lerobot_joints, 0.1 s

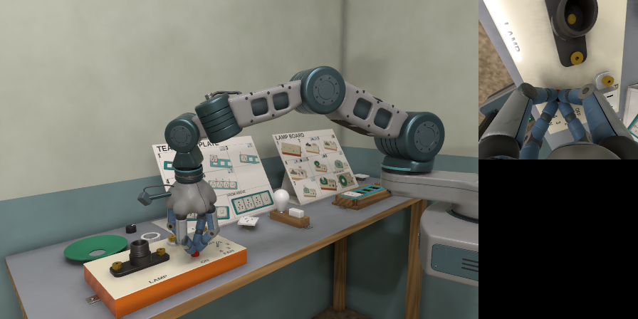R joints -1 -52 59 54 26 67 101, 588 360 71, 11 -14 -98, 31 -94 16, 9, tips 0 -15 156, 13 0 156, 0 13 156, -13 0 156. Torso joints 591. Base. Camera 66 861 374, 60 -78 -15, -79 -61 -2
{"j1.pos": -0.9, "j2.pos": -52.4, "j3.pos": 59.3, "j4.pos": 53.9, "j5.pos": 25.8, "j6.pos": 67.3, "j7.pos": 101.1, "grip.pos": 6, "thumb_x.pos": 0.0, "thumb_y.pos": -14.7, "thumb_z.pos": 156.2, "index_x.pos": 12.7, "index_y.pos": 0.0, "index_z.pos": 155.8, "middle_x.pos": 0.0, "middle_y.pos": 13.2, "middle_z.pos": 155.8, "ring_x.pos": -12.8, "ring_y.pos": 0.0, "ring_z.pos": 155.7, "t1.pos": 591.2, "forward.pos": 0.0, "left.pos": 0.0, "turn_left.pos": 0.0}

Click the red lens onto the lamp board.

{"j1.pos": 4.4, "j2.pos": -54.4, "j3.pos": 59.5, "j4.pos": 52.2, "j5.pos": 13.8, "j6.pos": 68.6, "j7.pos": 108.8, "grip.pos": 9, "thumb_x.pos": 0.0, "thumb_y.pos": -16.6, "thumb_z.pos": 157.2, "index_x.pos": 16.8, "index_y.pos": 0.0, "index_z.pos": 156.9, "middle_x.pos": 0.0, "middle_y.pos": 16.6, "middle_z.pos": 157.0, "ring_x.pos": -16.9, "ring_y.pos": 0.0, "ring_z.pos": 157.0, "t1.pos": 591.2, "forward.pos": 0.0, "left.pos": 0.0, "turn_left.pos": 0.0}
